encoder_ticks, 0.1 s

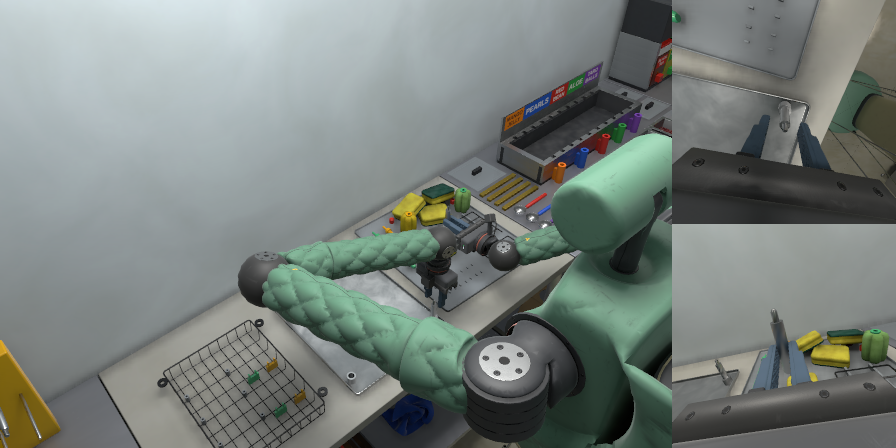R joints 29 64 -66 124 -45 -59 103, 701 -315 964, 100 1 -3, 1 -100 1, 15. L joints 84 17 -109 114 75 -74 11, 550 -106 899, 0 1 -100, -100 -1 0, 40. Torso joints 787. Base. Camera -216 740 2171, 62 -43 -66, -61 -79 -6
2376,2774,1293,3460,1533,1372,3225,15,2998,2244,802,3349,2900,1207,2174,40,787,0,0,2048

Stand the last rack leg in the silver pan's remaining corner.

2372,2770,1296,3456,1514,1367,3237,0,3021,2226,828,3330,2941,1189,2160,40,787,0,0,2048
